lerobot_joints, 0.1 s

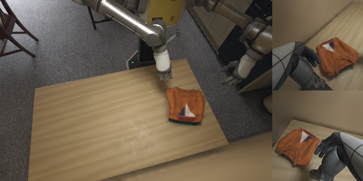R joints 122 64 -112 111 -82 47 -96, 556 -86 236, -16 34 -93, 97 -12 -21, 43, tips 14 21 134, 25 80 135, 6 81 135, -12 81 131. L joints 61 56 -30 110 85 -90 45, 627 186 234, -32 -21 -93, -90 38 22, 43, tips 14 -21 134, 25 -80 135, 7 -81 135, -11 -81 131. Torso joints 575. Base. Camera 956 -323 871, -44 7 -89, 16 99 0
{"right_j1.pos": 121.9, "right_j2.pos": 63.7, "right_j3.pos": -111.9, "right_j4.pos": 110.8, "right_j5.pos": -82.1, "right_j6.pos": 46.6, "right_j7.pos": -96.3, "right_grip.pos": 42, "right_thumb_x.pos": 13.6, "right_thumb_y.pos": 20.7, "right_thumb_z.pos": 134.4, "right_index_x.pos": 25.0, "right_index_y.pos": 80.2, "right_index_z.pos": 135.2, "right_middle_x.pos": 6.4, "right_middle_y.pos": 80.6, "right_middle_z.pos": 135.5, "right_ring_x.pos": -11.7, "right_ring_y.pos": 80.9, "right_ring_z.pos": 131.3, "left_j1.pos": 60.7, "left_j2.pos": 55.5, "left_j3.pos": -30.1, "left_j4.pos": 110.2, "left_j5.pos": 85.3, "left_j6.pos": -90.3, "left_j7.pos": 45.4, "left_grip.pos": 41, "left_thumb_x.pos": 13.8, "left_thumb_y.pos": -21.4, "left_thumb_z.pos": 134.2, "left_index_x.pos": 24.8, "left_index_y.pos": -80.5, "left_index_z.pos": 135.4, "left_middle_x.pos": 6.6, "left_middle_y.pos": -80.8, "left_middle_z.pos": 135.3, "left_ring_x.pos": -11.1, "left_ring_y.pos": -81.0, "left_ring_z.pos": 131.3, "t1.pos": 575.3, "forward.pos": 0.0, "left.pos": 0.0, "turn_left.pos": 0.0}

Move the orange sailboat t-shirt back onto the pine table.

{"right_j1.pos": 121.6, "right_j2.pos": 63.4, "right_j3.pos": -111.9, "right_j4.pos": 110.7, "right_j5.pos": -82.4, "right_j6.pos": 46.3, "right_j7.pos": -95.9, "right_grip.pos": 37, "right_thumb_x.pos": 14.6, "right_thumb_y.pos": 24.7, "right_thumb_z.pos": 134.4, "right_index_x.pos": 25.0, "right_index_y.pos": 77.2, "right_index_z.pos": 135.3, "right_middle_x.pos": 6.4, "right_middle_y.pos": 76.6, "right_middle_z.pos": 135.5, "right_ring_x.pos": -11.7, "right_ring_y.pos": 77.9, "right_ring_z.pos": 131.3, "left_j1.pos": 60.5, "left_j2.pos": 55.3, "left_j3.pos": -30.3, "left_j4.pos": 110.1, "left_j5.pos": 84.9, "left_j6.pos": -90.1, "left_j7.pos": 45.3, "left_grip.pos": 37, "left_thumb_x.pos": 14.8, "left_thumb_y.pos": -24.4, "left_thumb_z.pos": 134.1, "left_index_x.pos": 24.8, "left_index_y.pos": -77.5, "left_index_z.pos": 135.4, "left_middle_x.pos": 6.6, "left_middle_y.pos": -76.8, "left_middle_z.pos": 135.3, "left_ring_x.pos": -11.1, "left_ring_y.pos": -78.0, "left_ring_z.pos": 131.3, "t1.pos": 575.3, "forward.pos": 0.1, "left.pos": 0.1, "turn_left.pos": 0.0}
